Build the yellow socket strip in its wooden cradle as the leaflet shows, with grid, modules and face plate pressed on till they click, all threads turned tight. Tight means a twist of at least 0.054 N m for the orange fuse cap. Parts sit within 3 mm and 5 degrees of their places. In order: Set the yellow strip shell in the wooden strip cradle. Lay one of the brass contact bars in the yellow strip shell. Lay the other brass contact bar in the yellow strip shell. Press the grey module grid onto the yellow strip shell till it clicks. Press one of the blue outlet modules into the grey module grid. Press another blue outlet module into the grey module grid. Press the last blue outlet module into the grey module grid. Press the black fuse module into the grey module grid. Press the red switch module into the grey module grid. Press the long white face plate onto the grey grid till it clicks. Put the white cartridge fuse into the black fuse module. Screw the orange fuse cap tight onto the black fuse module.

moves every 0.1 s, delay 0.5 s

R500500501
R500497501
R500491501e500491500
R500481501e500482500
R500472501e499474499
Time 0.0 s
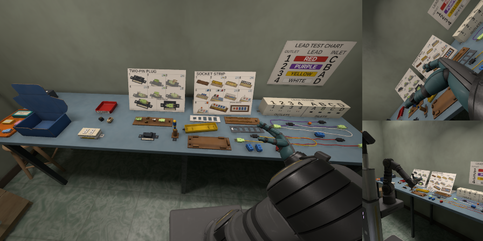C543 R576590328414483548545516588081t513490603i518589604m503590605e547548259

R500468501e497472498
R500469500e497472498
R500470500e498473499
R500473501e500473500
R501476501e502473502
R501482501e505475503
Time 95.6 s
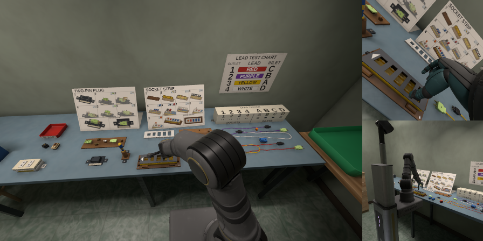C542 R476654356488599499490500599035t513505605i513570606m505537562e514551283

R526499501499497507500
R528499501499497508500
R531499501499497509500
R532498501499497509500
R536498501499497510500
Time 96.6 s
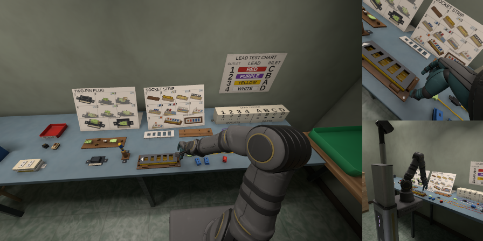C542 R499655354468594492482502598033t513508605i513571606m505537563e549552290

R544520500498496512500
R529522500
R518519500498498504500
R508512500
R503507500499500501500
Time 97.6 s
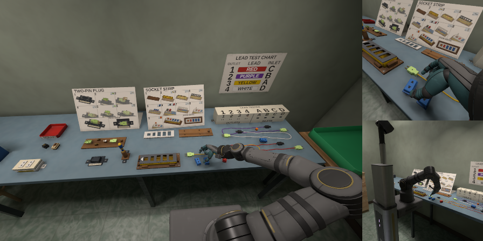C542 R527662354444582484472500596033t513508605i513571606m505537563e590580279

hold
hold
hold
hold
hold
R500500500
hold
R499501500
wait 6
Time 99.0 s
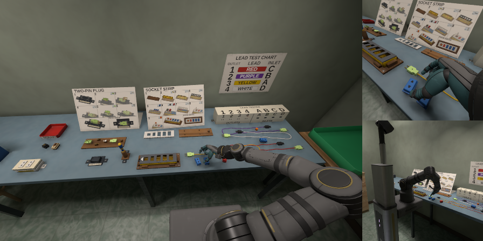C542 R527662354444581484473500596033t513508605i513571606m505537563e590581279

R499502500
R497505499
R493511498
R490515498
R489516498
R490514498
R493511498
R495507499
hold
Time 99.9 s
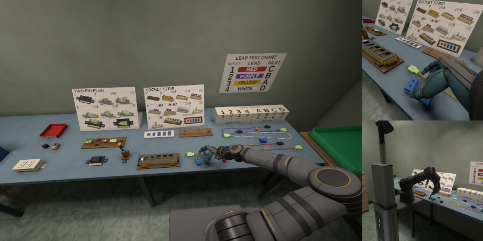C542 R526665354444581484473500596033t513508605i513571606m505537563e590582281

hold
hold
hold
hold
hold
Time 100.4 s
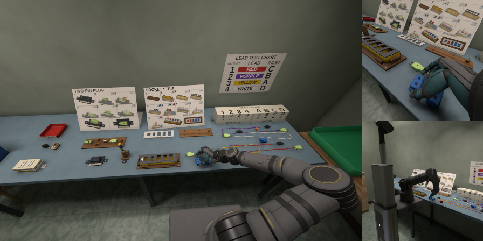C542 R522670353444581484473500596033t513508605i513571606m505537563e590585283

hold
Rt500504500i500496500
hold
Ri500496500
Rt500503500i500495500
Rt500504500i500495500
Ri500494500
Rt500504500i500494500
Rt500502500i500499500
Rt500510498i501490498m500500499
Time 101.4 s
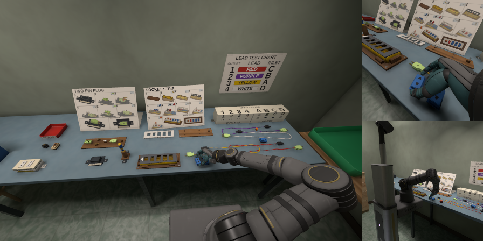C542 R522670353444581484473500596028t513511605i513567606m505537563e590585283

Rt501521495i502481494m500500497
Rt502528491i504473490
Rt502527492i504474491m500500497
Rt502528491i504473490m500500497
hold
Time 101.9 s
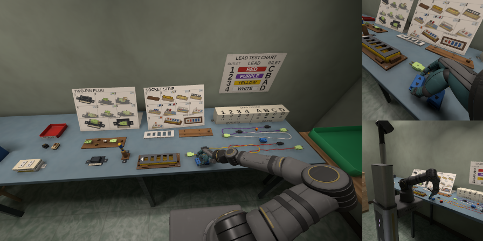C542 R522670353444581484473500596022t513514605i513562606m505537563e590585283

Rm500500497
hold
hold
R500496500t503527492m500500498
R500491500
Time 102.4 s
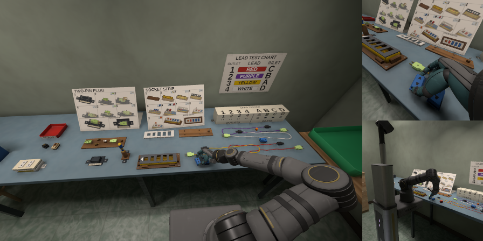C542 R522670353444581484473500596020t512516604i512560605m505537558e590585283

R497480500
R493471501500501500500m500501498
R483464501500502500500
R473463501500503500500
R459471501500504500500
R448481502500505500500
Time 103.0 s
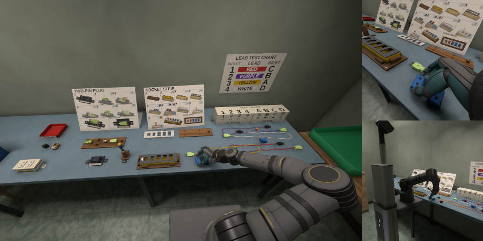C542 R522668353444581484473500596020t513516604i512560605m505537555e590583283

R440491502500506500500
R436496502500507501500
R435499502500507501500
R434499502500507501500
R435500502501507500500
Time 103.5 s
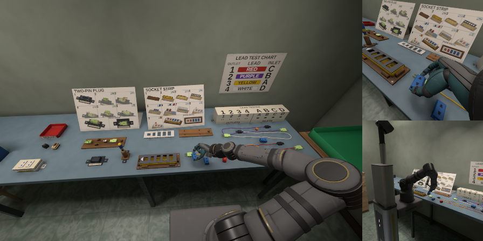C542 R512655353444582486476500597020t513516604i512560605m505538553e582571284

R437501502501507500500
R444506502501506500500
R454511501500505500500
R468514501
R482513500500502500500e486513517
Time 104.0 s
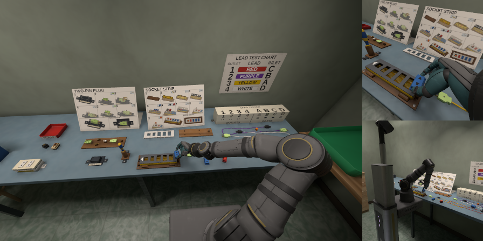C542 R483654355442581492486501599020t513516604i512560605m505538553e564565299

R492509500e495510511
Re499506505
hold
hold
hold
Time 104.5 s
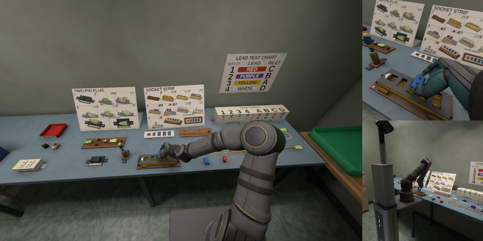C542 R466658355442581496493500600020t513516604i512560605m505538553e549567309

hold
hold
hold
R501499500
hold
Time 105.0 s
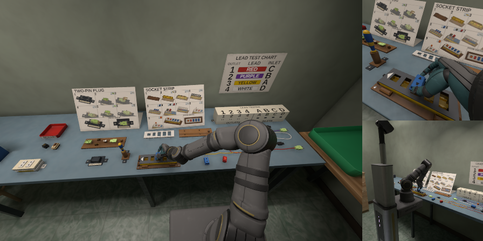C542 R465659355442581496493500600020t513516604i512560605m505538553e549568310

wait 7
R500501501
R500502501
R500504501501500499500
R501506500
R501508500
R501509500
R501507500
R500506500
hold
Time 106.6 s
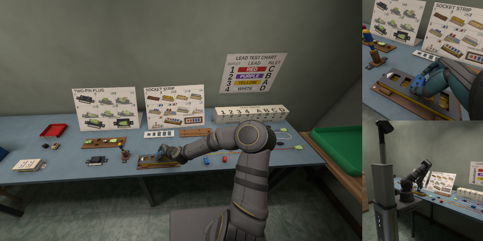C542 R465660356443582497493499600020t513516604i512560605m505538553e548569311

Rt500528492
hold
hold
R501504500
R501507500
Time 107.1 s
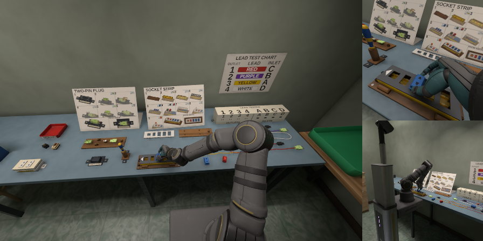C542 R465663356443582497493499600020t514516605i512560605m505538553e549571312

R501511501
R501514501
R501515500
R501513500t501528491i504474491
R500510500
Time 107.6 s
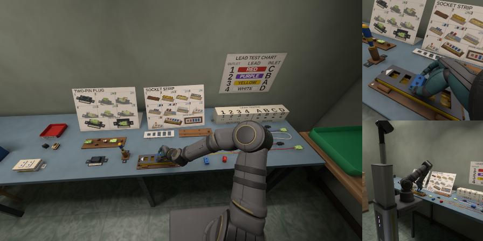C542 R465663356443582497493499600020t514516605i513560605m505538553e549572313

R499507500
R497501500
R496497500
hold
R498498499
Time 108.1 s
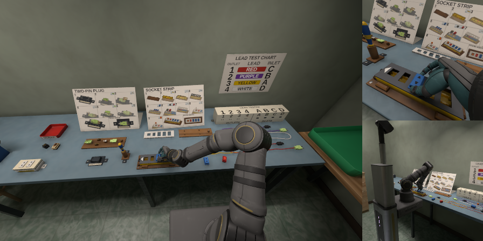C542 R466665356442582497493499600021t518516604i517560605m505538553e549574315

hold
hold
R499499500
Rt501527492i499473490
Rt500514497i498485496
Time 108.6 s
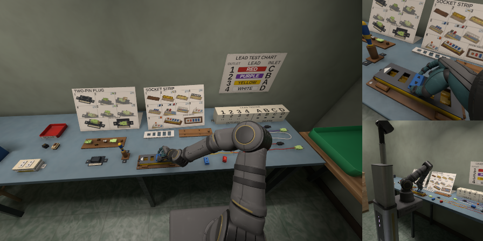C542 R465664356443582497494500600021t516516604i518560605m505538553e549572313

Rt500501500i499500500
Rt500499500i498501500
Rt500499500i500502500
Rt501499500i501502500
Rt500498500i500502500
Rt499494500i498506500m500499503
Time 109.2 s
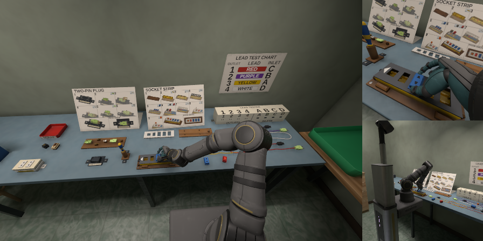C542 R465664356443582497494500600022t516515604i518560606m505538553e548572313

Rt498495500i496505500m500499506
Rt498497500i496504500m500498506
Rt498500500i497502500m500500505
R501498500m500500504
R503496500i499500500
R506491501
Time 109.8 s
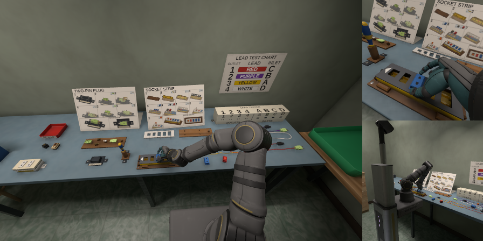C542 R465664356443582497493499600030t515509605i516567606m505537556e549572313

R510486501
R511484501
R511486500
R508490500
hold
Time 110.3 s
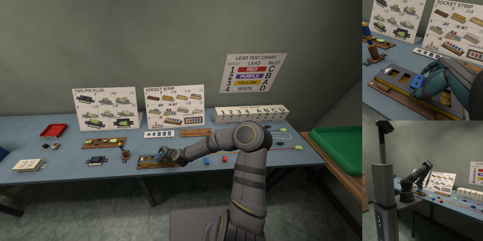C542 R466663356443582497493499600031t513509605i513569606m505536562e549571312

hold
hold
hold
R505496501t500498500i500502500
R512492500
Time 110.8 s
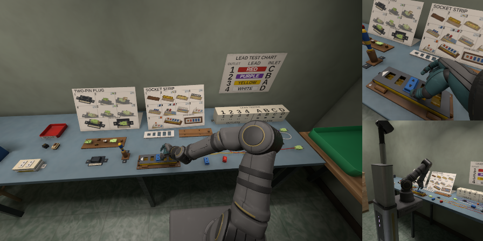C542 R469658356443582497493499600031t513509605i513568606m505536562e551567308

R526489500e522493484
R540489499
R554492499
R562495499
R566498499
R567499498499500501500
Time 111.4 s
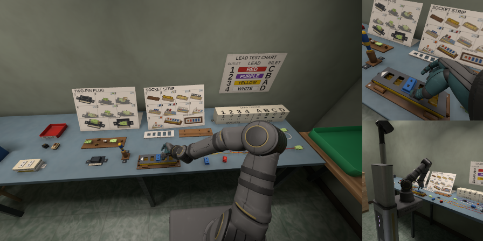C542 R473656356443582497493499600033t513508605i513570606m505536562e553565305

R568500498
R568500498
R568500499500501500500
R568500499
R566502499
